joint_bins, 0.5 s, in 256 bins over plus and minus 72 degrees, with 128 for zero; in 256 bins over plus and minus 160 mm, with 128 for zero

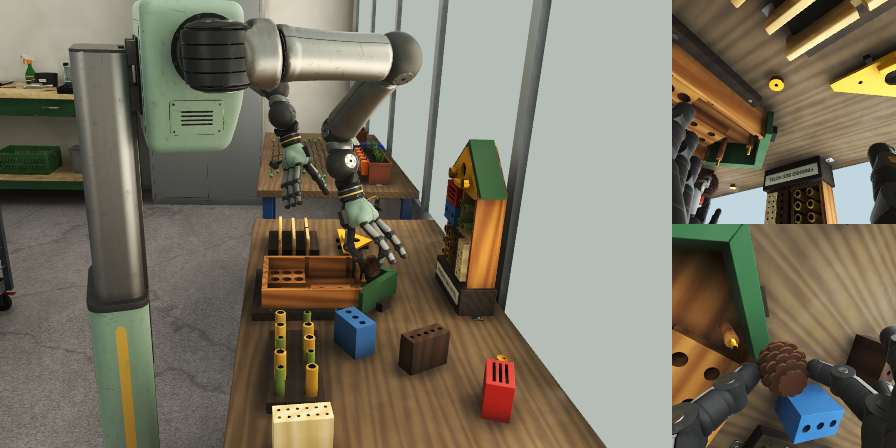R joints 93 -4 -129 101 -75 -11 -104, 440 -83 134, 21 -36 -91, 46 -78 42, 34, tips 0 -27 145, 23 78 145, 0 24 146, -23 78 145. L joints 94 79 -122 131 -41 -13 -14, 399 254 195, 24 -36 -90, 83 56 0, 126, tips 0 76 145, 23 -74 147, 0 -74 147, -23 -74 147. Torso joints 901. Base. Camera -92 -1209 659, 34 88 -33, 94 -35 4

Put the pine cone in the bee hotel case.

116 110 127 94 129 131 111 39 128 128 128 128 128 128 128 128 128 128 128 128 128 128 128 128 128 128 129 255 128 128 128 128 128 128 128 128 128 128 128 128 128 128 128 128
